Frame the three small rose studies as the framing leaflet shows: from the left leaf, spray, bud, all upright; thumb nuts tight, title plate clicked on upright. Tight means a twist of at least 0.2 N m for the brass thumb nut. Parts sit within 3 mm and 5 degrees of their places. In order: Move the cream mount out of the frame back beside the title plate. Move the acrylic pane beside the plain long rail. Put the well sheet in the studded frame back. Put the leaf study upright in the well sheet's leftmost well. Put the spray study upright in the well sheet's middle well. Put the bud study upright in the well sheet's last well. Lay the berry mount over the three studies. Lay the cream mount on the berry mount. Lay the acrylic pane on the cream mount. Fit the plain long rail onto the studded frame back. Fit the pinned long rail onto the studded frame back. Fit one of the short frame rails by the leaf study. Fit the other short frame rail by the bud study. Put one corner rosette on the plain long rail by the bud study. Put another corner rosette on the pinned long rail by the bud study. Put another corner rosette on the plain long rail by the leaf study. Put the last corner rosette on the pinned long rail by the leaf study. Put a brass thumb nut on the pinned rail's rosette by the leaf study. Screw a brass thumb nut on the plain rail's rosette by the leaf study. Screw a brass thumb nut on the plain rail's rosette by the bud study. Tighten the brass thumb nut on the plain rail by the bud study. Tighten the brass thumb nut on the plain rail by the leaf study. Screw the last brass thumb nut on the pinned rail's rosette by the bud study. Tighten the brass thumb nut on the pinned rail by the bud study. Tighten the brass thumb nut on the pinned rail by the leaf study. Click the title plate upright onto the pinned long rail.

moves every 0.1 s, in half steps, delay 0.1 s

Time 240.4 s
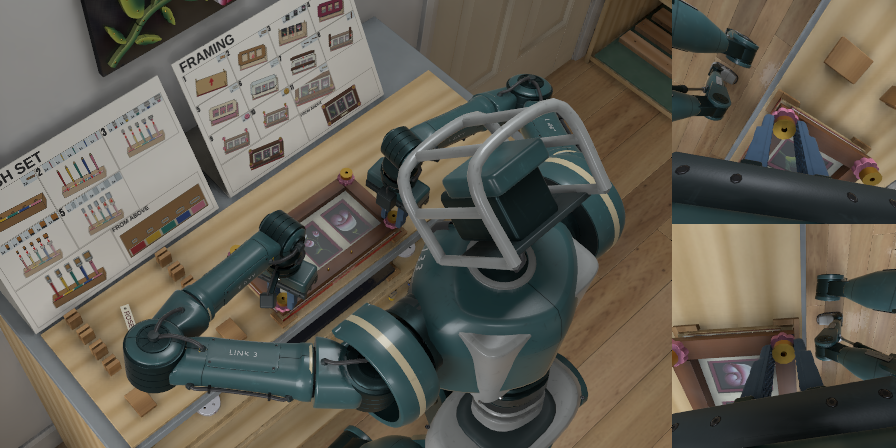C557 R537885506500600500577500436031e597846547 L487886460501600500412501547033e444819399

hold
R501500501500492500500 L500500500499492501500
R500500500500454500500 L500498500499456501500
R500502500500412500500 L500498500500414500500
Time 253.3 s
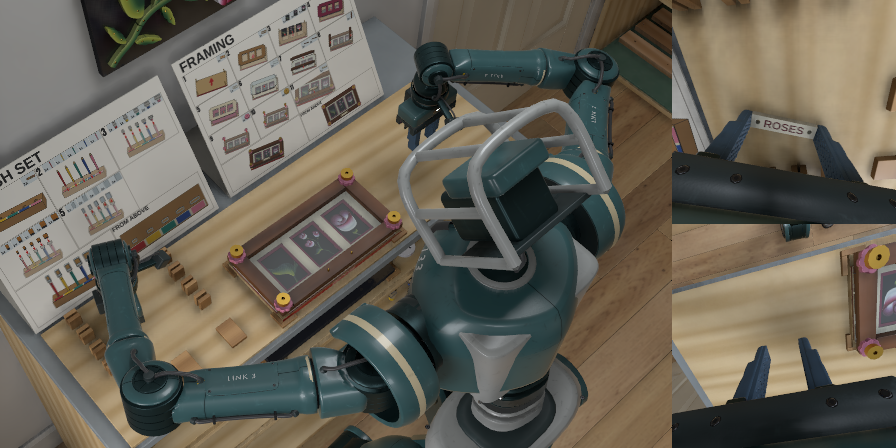C557 R550870541500600499425499434034e624830548 L417898453500600500540500408072e444824386

hold
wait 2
L500466500
L504430501
L522420506501490499500
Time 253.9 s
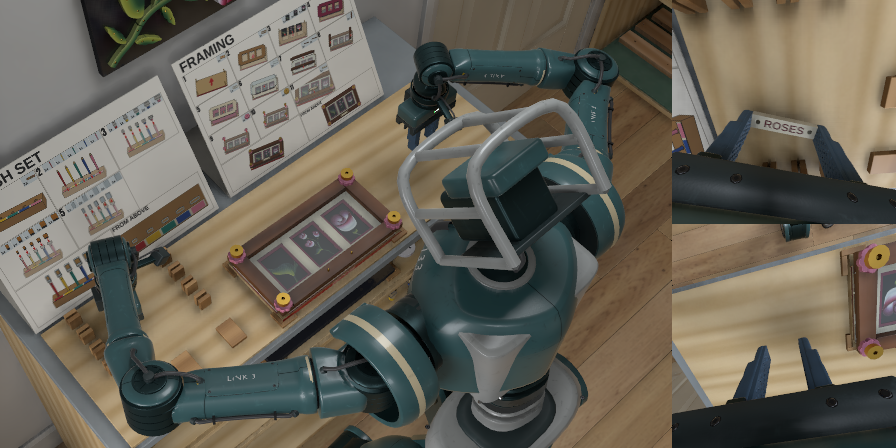C557 R550870541500600499425499434034e624830548 L417891454500600500540500408071e444821384

L540432512500476500500
L565460518500458500500e501478499
L586484527499446499500
L596498531499440499500
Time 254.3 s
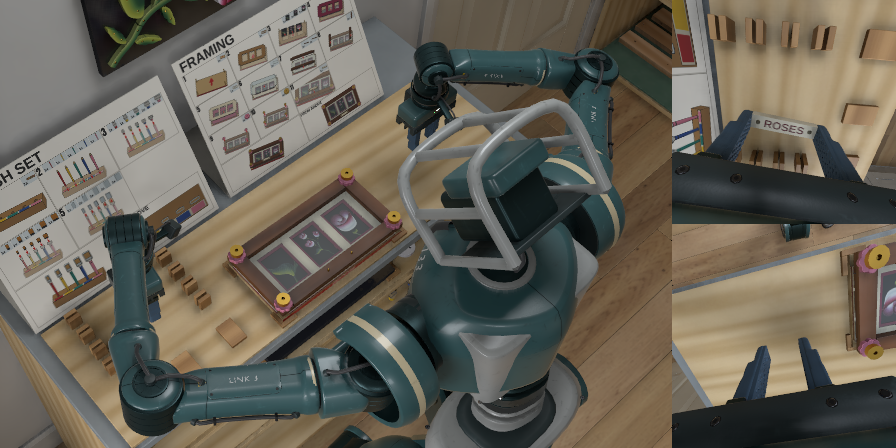C557 R551870541500600499425499434034e624830548 L430881457500600500564500423071e444817384

L598502529500440500500
L596502528501440499500
L596502528501438499500
L596502531500438500500
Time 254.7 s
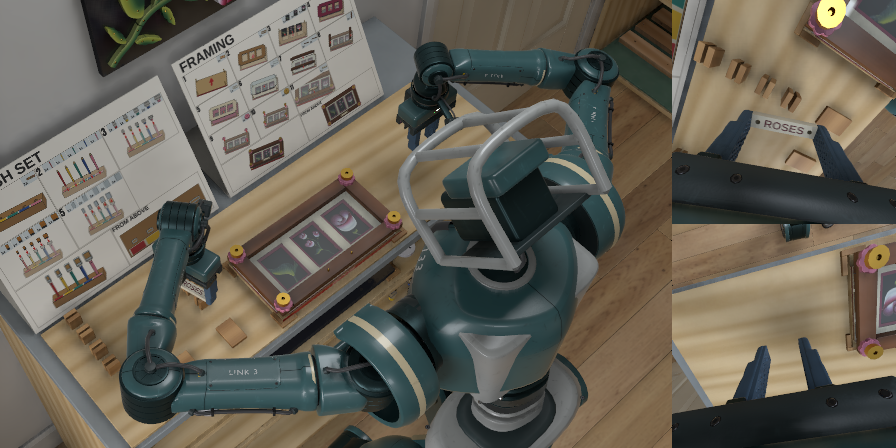C557 R550870541500600499425499434034e623830548 L451882464500600500591500459071e444817389

L596502531500440500500e498492550
L598502529500440497500e501488558
L598502529500438497500
L598500529500438500500
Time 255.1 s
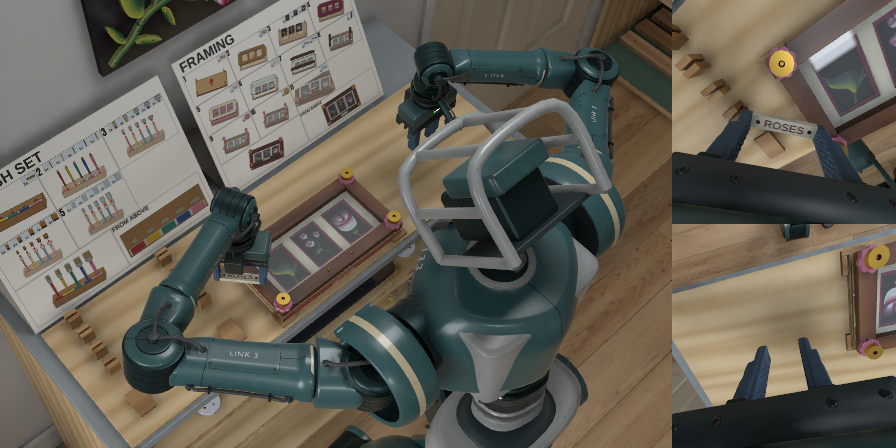C557 R550870541500600499425499434034e624830548 L472882470500600499600500502071e444815401

L596500531500440500500
L595502529501440499500
L596502528501438499500
L596502528500440500500e527492584
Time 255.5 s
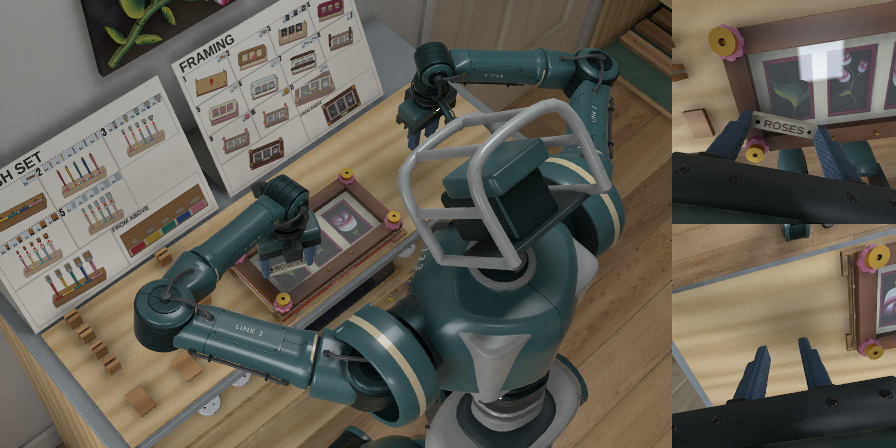C557 R550870541500600499425499434034e624830548 L493882476500600500589500546071e447814418

L593506528500446500500e532492583
L579512526501468499500
L563516520501488499500
L536510511
